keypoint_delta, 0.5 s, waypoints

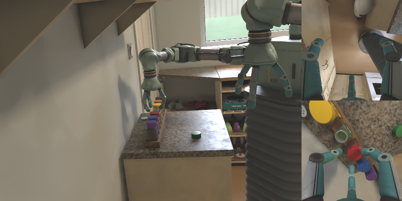R -30 429 1353, 0 100 0, 33 0 -94, 53, tips 0 -35 146, 30 17 147, -30 17 147. L 288 251 808, 0 100 0, -47 0 88, 142, tips 0 82 147, 71 -41 147, -71 -41 147. Base. Camera 568, -3 28 96, 100 10 0

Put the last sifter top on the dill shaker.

R464487629481500497519501506t500500500i500500500m500500500 L500500501500500499500500499 B500500500
